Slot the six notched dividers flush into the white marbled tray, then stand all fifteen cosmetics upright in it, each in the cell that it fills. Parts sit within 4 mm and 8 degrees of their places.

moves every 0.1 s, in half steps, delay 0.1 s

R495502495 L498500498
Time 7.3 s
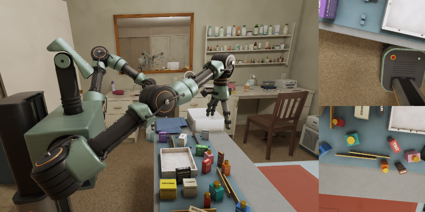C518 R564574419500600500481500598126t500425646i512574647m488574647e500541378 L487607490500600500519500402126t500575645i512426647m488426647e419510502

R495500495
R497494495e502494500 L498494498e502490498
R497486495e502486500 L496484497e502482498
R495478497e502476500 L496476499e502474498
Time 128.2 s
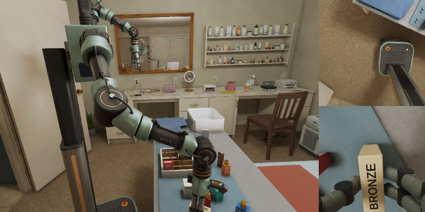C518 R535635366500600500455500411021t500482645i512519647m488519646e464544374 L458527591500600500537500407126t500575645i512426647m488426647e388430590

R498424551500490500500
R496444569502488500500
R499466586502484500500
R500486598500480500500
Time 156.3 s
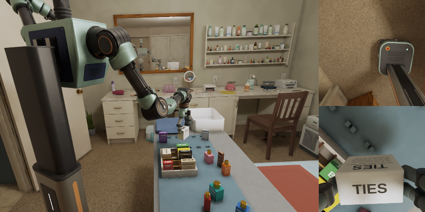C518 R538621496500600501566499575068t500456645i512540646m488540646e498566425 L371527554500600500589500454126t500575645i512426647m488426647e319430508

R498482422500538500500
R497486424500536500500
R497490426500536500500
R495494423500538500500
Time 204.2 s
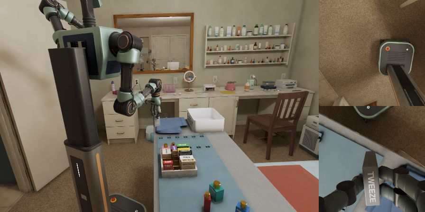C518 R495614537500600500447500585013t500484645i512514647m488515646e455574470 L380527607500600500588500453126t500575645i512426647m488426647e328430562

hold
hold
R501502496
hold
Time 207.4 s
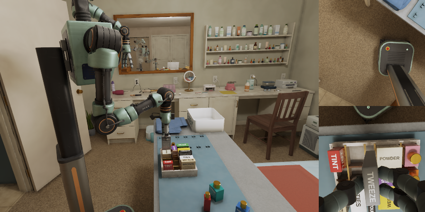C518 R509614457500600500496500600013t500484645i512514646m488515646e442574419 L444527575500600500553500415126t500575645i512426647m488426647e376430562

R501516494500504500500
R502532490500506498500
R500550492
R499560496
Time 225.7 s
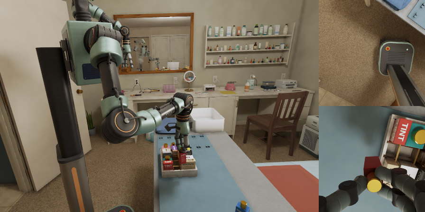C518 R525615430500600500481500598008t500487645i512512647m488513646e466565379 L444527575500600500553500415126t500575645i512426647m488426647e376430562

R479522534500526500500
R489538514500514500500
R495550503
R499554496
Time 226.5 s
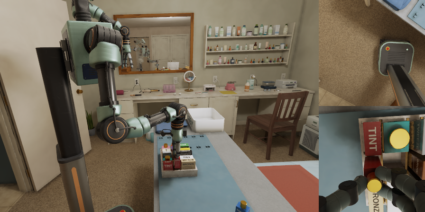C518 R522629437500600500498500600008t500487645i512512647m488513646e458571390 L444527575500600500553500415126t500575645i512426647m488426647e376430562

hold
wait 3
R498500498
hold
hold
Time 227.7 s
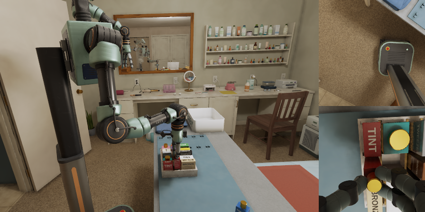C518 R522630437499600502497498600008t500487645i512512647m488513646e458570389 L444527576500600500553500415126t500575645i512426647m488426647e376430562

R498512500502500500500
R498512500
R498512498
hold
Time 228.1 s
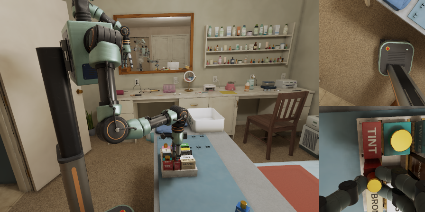C518 R522632437498600503496497600008t500487645i512512647m488513646e458570389 L444527575500600500553500415126t500575645i512426647m488426647e376430562

R498504500
hold
hold
R498512500
R500524500
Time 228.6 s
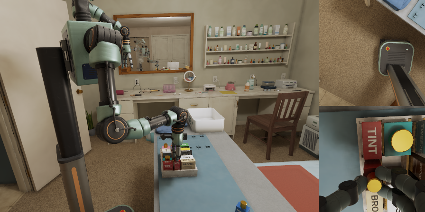C518 R522633437499600503496497600008t500487645i512512647m488513646e458570389 L444527575500600500553500415126t500575645i512426647m488426647e376430562

R500528500
R498528500t500505498i500495498m500496499
R498520500t500502499i500498499m500499499
Rt500499500i500501500m500501500
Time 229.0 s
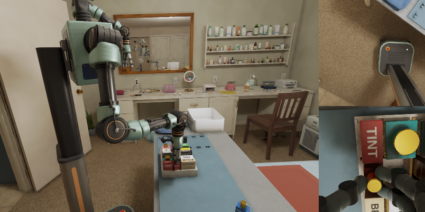C518 R522638437498600503496497600009t500487645i512512647m488513646e457571391 L444527575500600500553500415126t500575645i512426647m488426647e376430562

Rt500498500i500502500m500502500
Rt500497500i500504500m500503500
Rt500497500m500503500
R498500498t500498500
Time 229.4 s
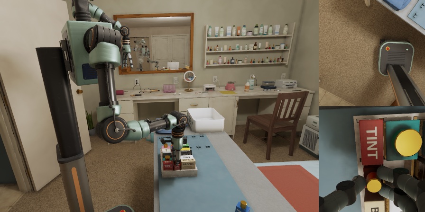C518 R522639437499600503496497600014t500484645i512515647m488515646e457571391 L444527575500600500553500415126t500575645i512426647m488426647e376430562

R498484498i500502500
R501466496t500496500i500505500m500504500
R509464487500504500500t500494500i500506500m500506500
R517472475500508500500
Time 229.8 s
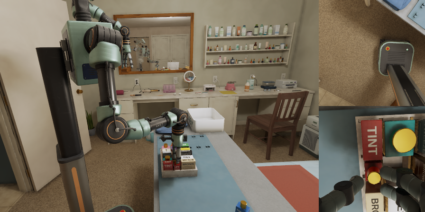C518 R523633436499600503497497600023t500479645i512520647m488519646e459570388 L444527576500600500553500415126t500575645i512426647m488426647e376430562

R536482452500516500500i500503500
R553490433500524500500
R563494423500528500500
R566496420498528500500
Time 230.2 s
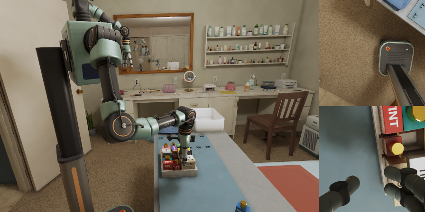C518 R531630426499600503511497599029t500477645i512523647m488522646e466565379 L444527576500600500553500415126t500575645i512426647m488426647e376430562

R566498418498528500500
R561498421500530500500
R564498419498530498500
R564500417498530498500
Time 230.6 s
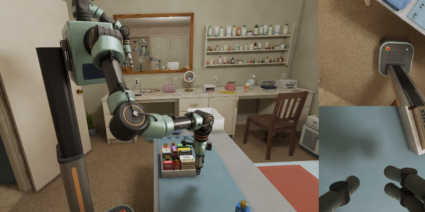C518 R545629408499600503532498595029t500477645i512523647m488523646e478554368 L444527575500600500553500415126t500575645i512426647m488426647e376430562

R564500417498528500500
R564502419498528500500
R563504421498528500500
R563504421498530500500
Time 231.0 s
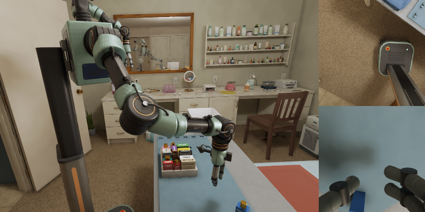C518 R561629388500600501554499584029t500477645i512523647m488523646e488547366 L444527575500600500553500415126t500575645i512426647m488426647e376430562

R565504421498530500500
R558508426498526500500
R545510440498520498500
R530510461498514498500
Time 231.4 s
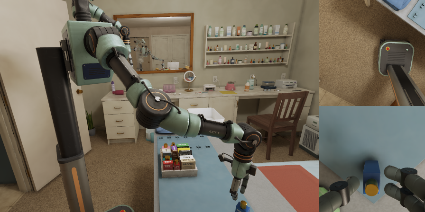C518 R574631373500600501569499572029t500477645i512523647m488523646e499546373 L444527575500600500553500415126t500575645i512426647m488426647e376430562

R514508480
R501504494498502500500
hold
hold
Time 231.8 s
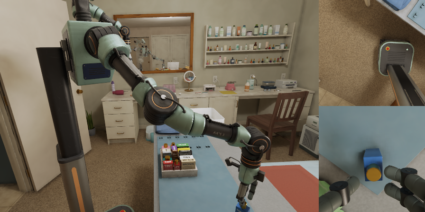C518 R576632370500600501572500570029t500477645i512523647m488523646e501546376 L444527575500600500553500415126t500575645i512426647m488426647e376430562

hold
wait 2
R498500502
hold
hold
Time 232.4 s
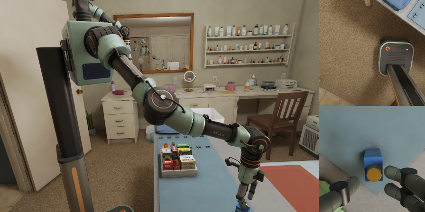C518 R576632370500600500572500570029t500477645i512523647m488523646e501546376 L444527575500600500553500415126t500575645i512426647m488426647e376430562

hold
R498512500
R498526502t500503500i500496500m500496500
R498532502t500504500i500495500
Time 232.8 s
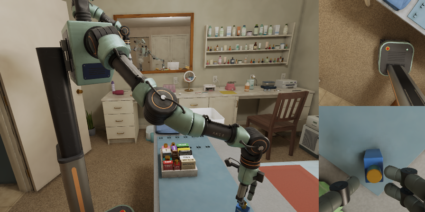C518 R576633370500600500571500570029t500477645i512523647m488523646e502546377 L444527575500600500553500415126t500575645i512426647m488426647e376430562

R498528502t500504500i500495500m500496500
R498516500t500504500i500495500m500496500
Rt500504500i500495500m500496500
Rt500504500i500495500m500496500
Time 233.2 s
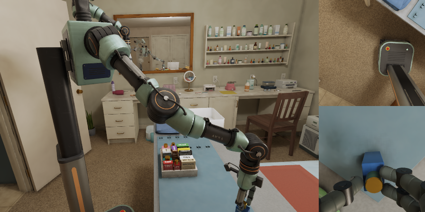C518 R576638371500600500572500570018t500482645i512517647m488518646e504547381 L444527575500600500553500415126t500575645i512426647m488426647e376430562

Rt500504500i500495500m500496500
Rt500499500i500494500m500501500
R498502500t500502499i500498499m500498499
Rt500506498i500496498m500496499
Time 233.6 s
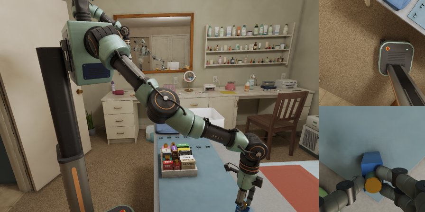C518 R576638370500600500572500570015t500483646i512513647m488516647e504547381 L444527575500600500553500415126t500575645i512426647m488426647e376430562

Rm500496499
hold
R498498500t500506498i500496498m500496498
R498480500
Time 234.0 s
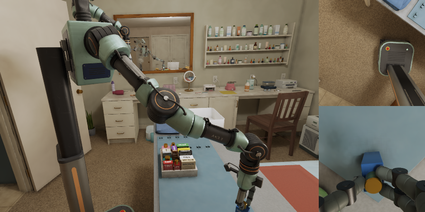C518 R576638371500600500572500570013t500484645i512513647m488515646e504547381 L444527575500600500553500415126t500575645i512426647m488426647e376430562

R498460502
R493446507500502500500
R484440517500506500500
R470440535500510500500t500507498i500494498m500495499
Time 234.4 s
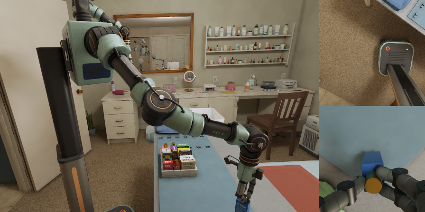C518 R575629372500600500572500569012t500485645i512513646m488515646e500546375 L444527575500600500553500415126t500575645i512426647m488426647e376430562

R461444551500514500500t500508497m500494498
R452450566500518500500i500493498
R446458575502520500500m500493498
R440464582502522500500
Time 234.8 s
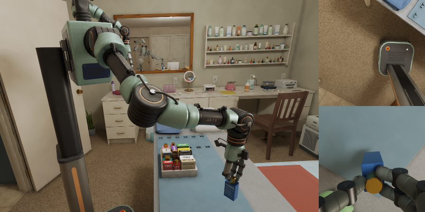C518 R566617383501600499580500560012t500485645i512513647m488515646e493540363 L444527575500600500553500415126t500575645i512426647m488426647e376430562

R438468583502524500500
R435474587500524500500
R435478587500524500500
R435484589502526500500
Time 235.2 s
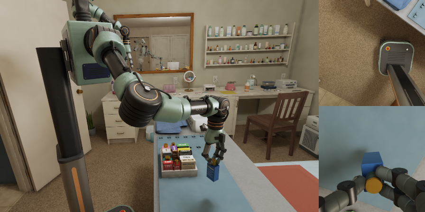C518 R553611402501600499589500546012t500485645i512513647m488515646e489538358 L444527575500600500553500415126t500575645i512426647m488426647e376430562

R435488587502526502500
R435492587502524502500
R437494589500524500500
R437498589500526500500
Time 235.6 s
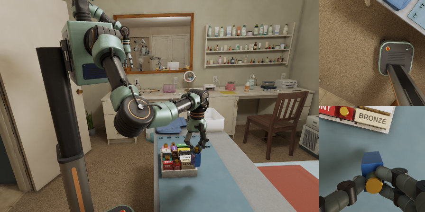C518 R540609421500600500596500528012t500485645i512513647m488515646e483549365 L444527575500600500553500415126t500575645i512426647m488426647e376430562

R435502587500524500500
R435506587500524500500
R439510579500522500500
R452514564500518500500
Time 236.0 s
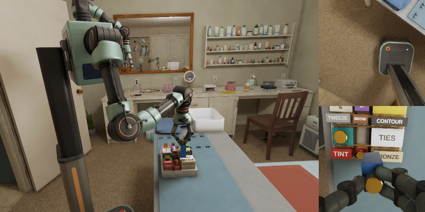C518 R527609440500600500599500510012t500485645i512513647m488515646e469568386 L444527575500600500553500415126t500575645i512426647m488426647e376430562

R467520540500512500500
R486528518
R495538503
R498550498
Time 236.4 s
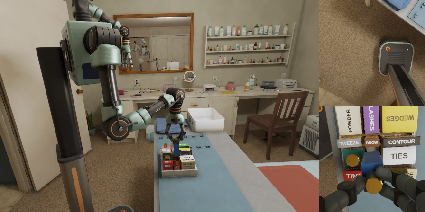C518 R521614448500600500600500503012t500485645i512513647m488515646e458574402 L444527576500600500553500415126t500575645i512426647m488426647e376430562

R501556496
R498552498
R498540500
R498520500
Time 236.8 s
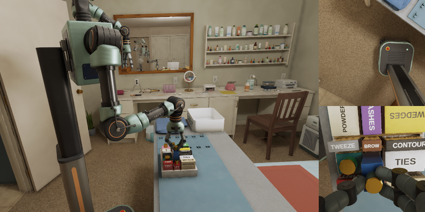C518 R521625448500600500600500503012t500485645i512513647m488515646e456574403 L444527575500600500553500415126t500575645i512426647m488426647e376430562

hold
hold
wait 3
R501502496
hold
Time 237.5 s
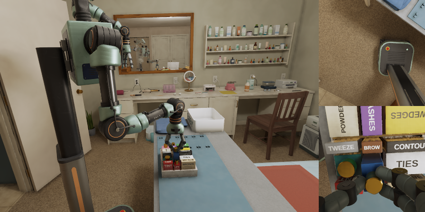C518 R521626448500600500600500503012t500485645i512513647m488515646e455574403 L444527575500600500553500415126t500575645i512426647m488426647e376430562

hold
R498500500
hold
R498504500
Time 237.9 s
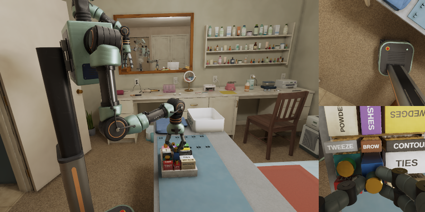C518 R521626448500600500600500503012t500485645i512513647m488515646e455574403 L444527575500600500553500415126t500575645i512426647m488426647e376430562

R498508502500502498500
R498510502501502496500
R498512500
R498514498
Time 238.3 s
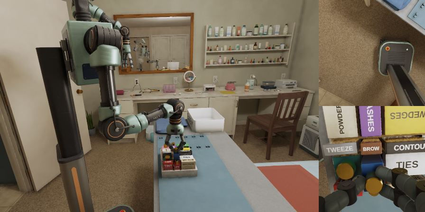C518 R521627448502600500600498502012t500485645i512513647m488515646e454574404 L444527576500600500553500415126t500575645i512426647m488426647e376430562

R498514498
R498510498
R498506498
hold
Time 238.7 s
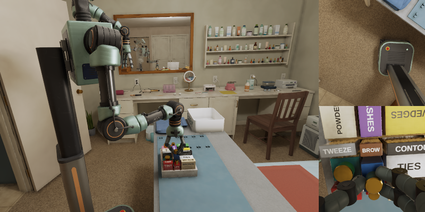C518 R521630448502600500600498502012t500485645i512513647m488515646e454574404 L444527575500600500553500415126t500575645i512426647m488426647e376430562

hold
R498504500
R498512498
R498522498500500498500
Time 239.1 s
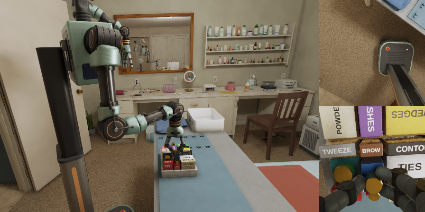C518 R521630448502600500600498502012t500485645i512513647m488515646e454574404 L444527576500600500553500415126t500575645i512426647m488426647e376430562

R498526498
R498526500t500506498i500495498m500495498
R498518500t500502499i500498499m500498499
Rt500499500i500501500m500501500
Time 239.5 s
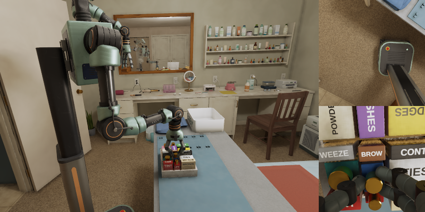C518 R521636448503600500600497502012t500485645i512513647m488515646e453574405 L444527575500600500553500415126t500575645i512426647m488426647e376430562

Rt500498500i500502500m500502500
R498502498t500497500i500503500m500503500
Rt500497500i500504500m500503500
R498500498t500497500m500503500
R498482498t500489500i500513500m500511500
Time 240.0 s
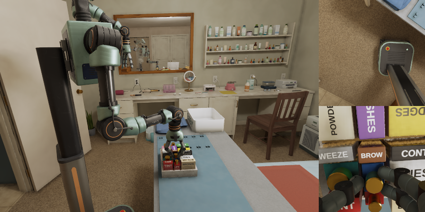C518 R521636448503600500600497502019t500481645i512516647m488518646e453574405 L444527576500600500553500415126t500575645i512426647m488426647e376430562

R498462498t500489500
R493448494
R484440489
R468440477
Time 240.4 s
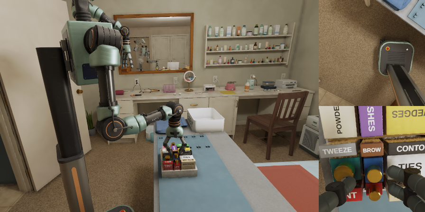C518 R520628448503600500600497502040t500471645i512527647m488528647e453574403 L444527576500600500553500415126t500575645i512426647m488426647e376430562

R452450466m500501500
R438462455
R432472451
R441484459
